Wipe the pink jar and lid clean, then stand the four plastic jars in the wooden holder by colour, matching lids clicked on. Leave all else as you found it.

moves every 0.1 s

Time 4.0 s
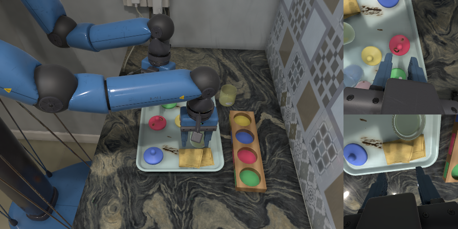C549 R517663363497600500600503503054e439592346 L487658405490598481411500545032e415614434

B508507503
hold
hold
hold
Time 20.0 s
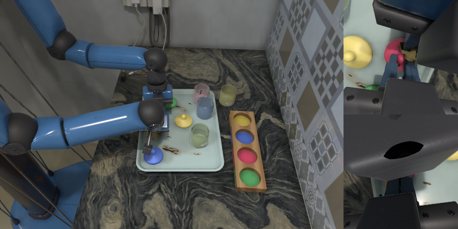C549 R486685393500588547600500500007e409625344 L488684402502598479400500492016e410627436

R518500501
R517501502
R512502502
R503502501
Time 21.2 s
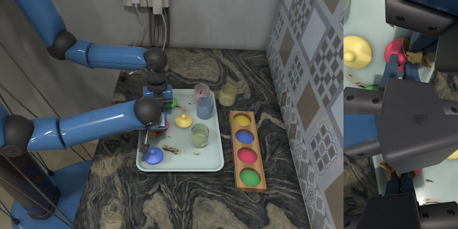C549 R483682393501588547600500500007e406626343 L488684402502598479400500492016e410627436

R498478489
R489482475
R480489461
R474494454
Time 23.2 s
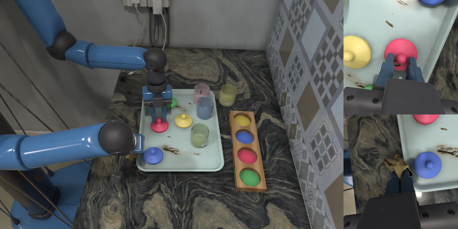C549 R468674365500588547600500500007e388630336 L488684402502598479400500492026e410627436

hold
hold
hold
hold
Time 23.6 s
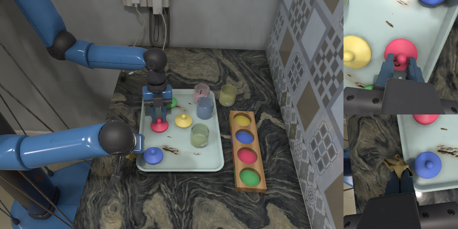C549 R468674365500588547600500500007e388630336 L488684402502598479400500492026e410627436

L499499500500494500500
L499498500500483500500
L498499499500470500500
L497500499500457500500
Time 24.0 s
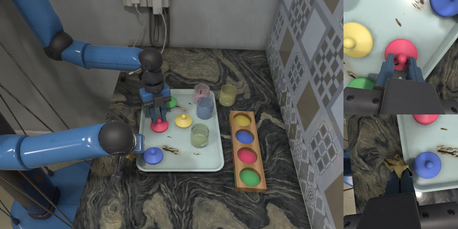C549 R468674365500588547600500500007e388630336 L487684402508598481409500458026e407628437

L497500498500450500500
L498499498500448500500
L498500497500447500500
L498501497500447500500
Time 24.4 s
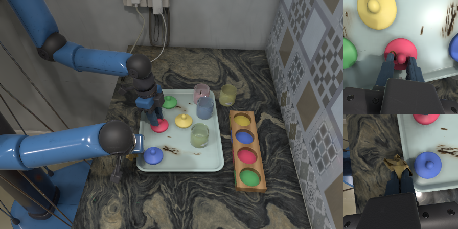C549 R468674365500588547600500500007e388630336 L486684401520598493467500406026e402629437

L500500497500448500500
L501499497500448500500
L500500498500448500500
L501500497499447500500
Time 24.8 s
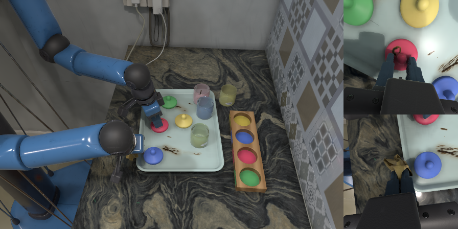C549 R468674365500588547600500500007e388630336 L486684399519598510545500411026e405628434

L501500497499453500500
L501501498500464500500
L501501499500478500500
L500500500500491500500
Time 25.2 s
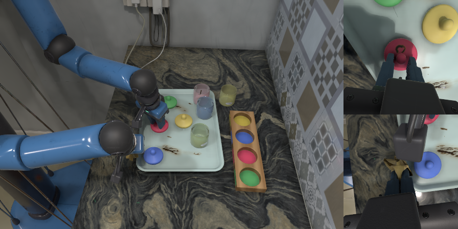C549 R468674365500588547600500500007e388630336 L487684399512598517581500441026e411626430

hold
hold
hold
L500500500500500500474
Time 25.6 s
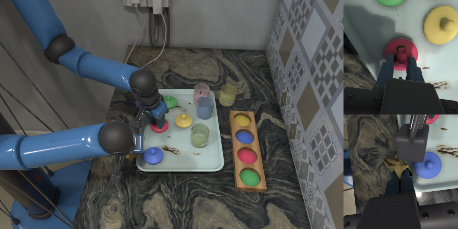C549 R468674365500588547600500500007e388630336 L487684399512598517581500441026e411626429

hold
hold
hold
hold
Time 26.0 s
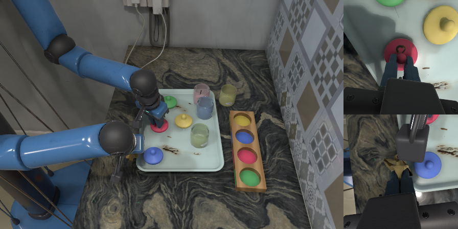C549 R468674365500588547600500500007e388630336 L487684399512598517581500441016e411626429

hold
hold
hold
L500499501500511500500
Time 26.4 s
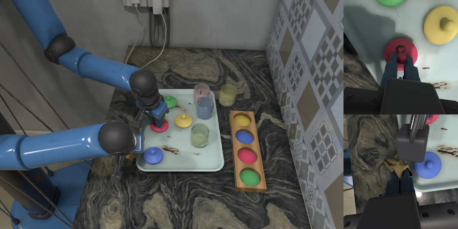C549 R468674365500588547600500500007e388630336 L487684399513598517579500439016e411626429

L499498501500524500500
L498498502500536500500
L498499503500546500500
L499500503500550500500
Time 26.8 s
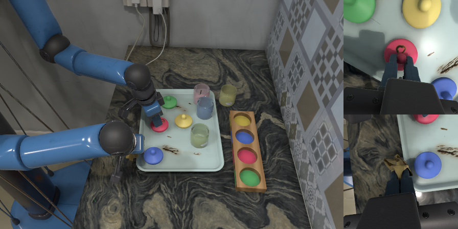C549 R468674365500588547600500500007e388630336 L486684400520598506531500405016e405628433

L500500503500551500500
L500500503500551500500
L501500503500551500500
L501500502500551500500
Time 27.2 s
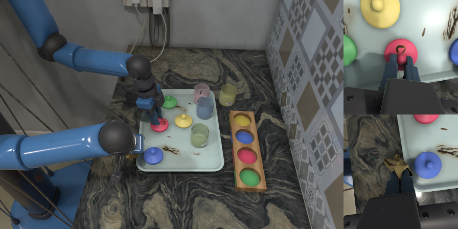C549 R468674365500588547600500500007e388630336 L486684401518598490455500411016e402629437

R500498501 L501500502500551500500
R503491506 L502500502500550500500
R509483515 L502500502500551500500
R520483531 L503499501500551500500
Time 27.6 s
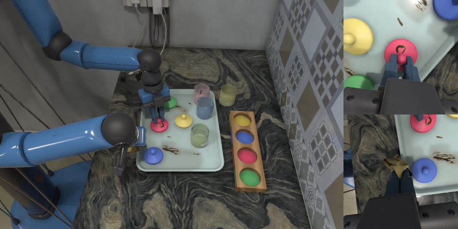C549 R471669370501588547600500500007e391629336 L487684402506598480405499469016e406628437

R530490545 L503500501500549500500
R530509547 L503501501500540499500
R525525541 L502501501500529499500
R513528526 L500502500500516500500
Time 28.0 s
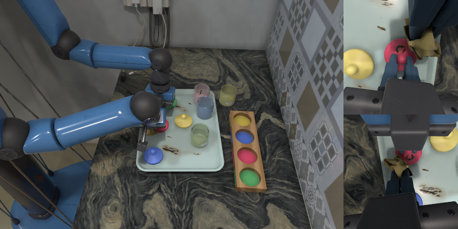C549 R483674389500588547600500500007e405626342 L489684402495598479403500523016e414626436

R503523513 L499503499
R499521508
R499520507
R500516505
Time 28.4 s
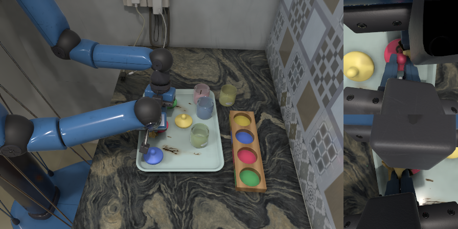C549 R483684393500588547600500500007e407625343 L488684402495598479403500524016e415626435

R501510504
R505505502 L500503500
R509501500
R515500499
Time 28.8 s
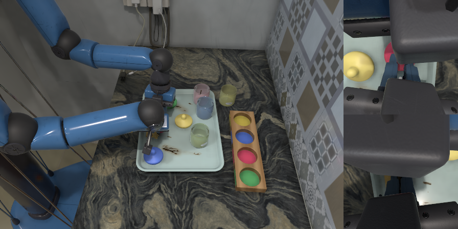C549 R486685393500588547600500500007e409625344 L488684402495598479403500524016e415626435

R519501500
R517501501
R512501501
R503501501
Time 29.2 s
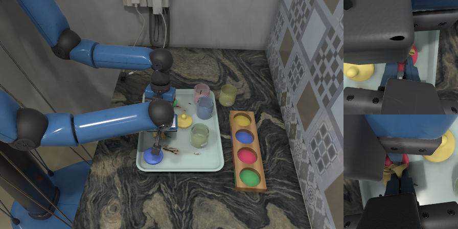C549 R492685393500588547600500500007e415622345 L488684402495598479403500524016e415626435

R494501501
R486501501
R481502502
R483502502
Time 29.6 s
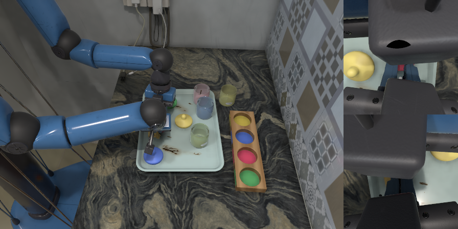C549 R486685394501588547600499500007e410624344 L488684402495598479403500524016e415626435

R488502501
R494501500
R498500500
hold
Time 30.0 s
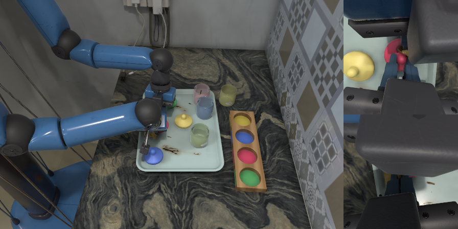C549 R483685394500588547600500500007e407625344 L488684402495598479403500524016e415626435

hold
R505500500
R510500500
R515500500
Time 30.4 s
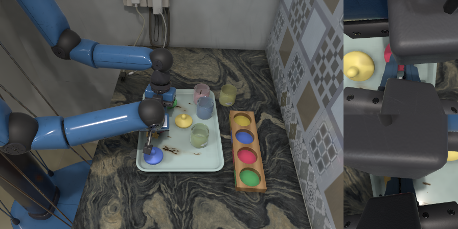C549 R486685394500588547600500500007e409625344 L488684402495598479403500524016e415626435

R518501500
R517501500
R512502501
R503501501
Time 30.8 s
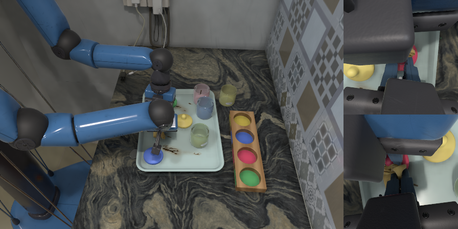C549 R492685393500588547600500500007e415622345 L488684402495598479403500524016e415626435

R494501500
R486502500
R482502500
R483501500
